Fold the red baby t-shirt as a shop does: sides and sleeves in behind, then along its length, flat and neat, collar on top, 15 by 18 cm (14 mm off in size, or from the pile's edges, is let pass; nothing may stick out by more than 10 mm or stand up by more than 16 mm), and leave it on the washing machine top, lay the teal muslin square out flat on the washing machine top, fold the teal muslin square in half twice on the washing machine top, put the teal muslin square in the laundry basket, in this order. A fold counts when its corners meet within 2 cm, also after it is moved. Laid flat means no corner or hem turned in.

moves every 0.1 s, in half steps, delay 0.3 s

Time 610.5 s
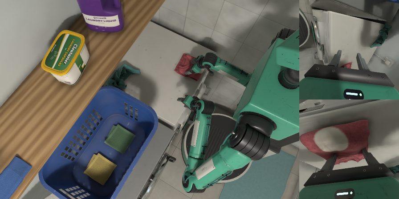C569 R559847437457587526449500414083e667821390 L543823367458581541430442542050e552809258

R500500498502500500500
R500502498504500498500
R500502500502500498503
R500500504
R498500506500502500500
R495500510500502500497
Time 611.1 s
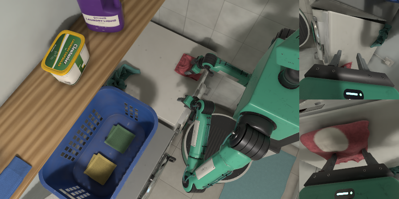C569 R559848437458587527449502414086e667821389 L543823367458581541430442542050e552809258

R491498513
R489496517
R484494519
R482494523
R480494526
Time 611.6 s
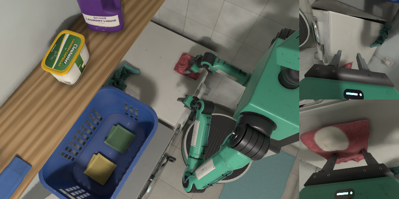C569 R557847440458587528448502415083e664822391 L543823367458581541430442542050e552809258

R475494530500502500503
R471496536
R469500540
R464500543502500500497
R462500543
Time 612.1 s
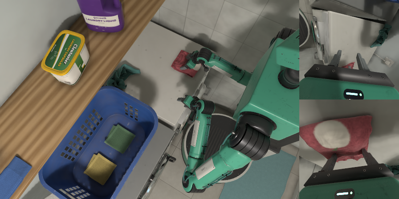C569 R551846447459587528447502415086e656823397 L543823367458581541430442542050e552809258

R462498545500502502500
R462498545
R462500545
R462500545
R464500545500502500503
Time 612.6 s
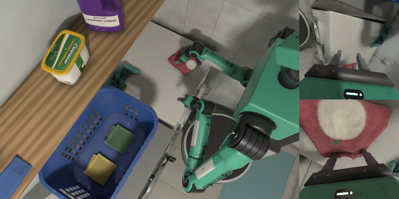C569 R540847459459587528447502415083e645822405 L543823367458581541430442542050e552809258

R464498543
R467498539500500500497
R469498538
R471500536
R471500536502502500500
